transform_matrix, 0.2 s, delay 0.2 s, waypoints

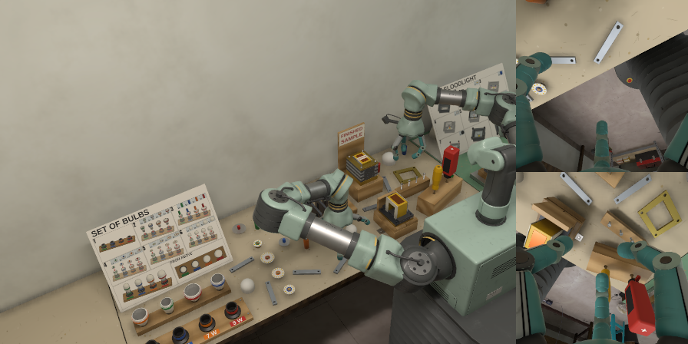R 548 -198 227, -1 10 -100, 7 -99 -10, 54, tips 0 -46 147, 26 15 147, -25 15 147. L 389 200 149, 0 0 -100, 0 -100 0, 142, tips 0 112 126, 61 -35 147, -62 -36 147. Base. Camera -520 794 1344, 72 -28 -63, -44 -89 -12
right matrix: 0.997 0.073 -0.012 0.548 0.074 -0.993 0.097 -0.198 -0.005 -0.098 -0.995 0.227; gripper: 0.054; thumb: 0.000 -0.046 0.147; index: 0.026 0.015 0.147; middle: -0.025 0.015 0.147
left matrix: 1.000 -0.004 -0.002 0.389 -0.004 -1.000 -0.001 0.200 -0.002 0.001 -1.000 0.149; gripper: 0.142; thumb: 0.000 0.112 0.126; index: 0.061 -0.035 0.147; middle: -0.062 -0.036 0.147
base: 0.000 0.000 0.000

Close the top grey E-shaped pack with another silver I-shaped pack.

right matrix: 0.993 0.116 0.014 0.654 0.117 -0.985 -0.126 -0.256 -0.001 0.127 -0.992 0.156; gripper: 0.033; thumb: 0.000 -0.025 0.147; index: 0.020 0.012 0.147; middle: -0.020 0.011 0.147
left matrix: 1.000 -0.004 0.001 0.389 -0.004 -1.000 -0.012 0.200 0.001 0.012 -1.000 0.149; middle: -0.062 -0.035 0.147
